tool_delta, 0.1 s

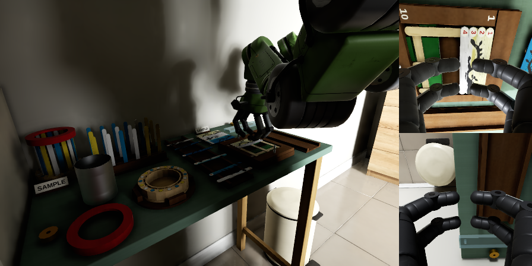R 322 210 777, 0 100 -1, -83 0 -55, 12, tips 18 -14 131, 18 14 130, -18 14 131, -18 -14 130. L 155 237 619, -4 100 6, -57 -8 82, 13, tips 18 14 130, 18 -14 130, -18 -15 131, -18 14 130. Base. Camera 280, -1 33 95, 100 4 0

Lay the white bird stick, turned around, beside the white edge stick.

R500500500500500500499t500501499i500499500m500500500r500501500 L514493474508500500499i500500500m500500500r500499500 B500500500
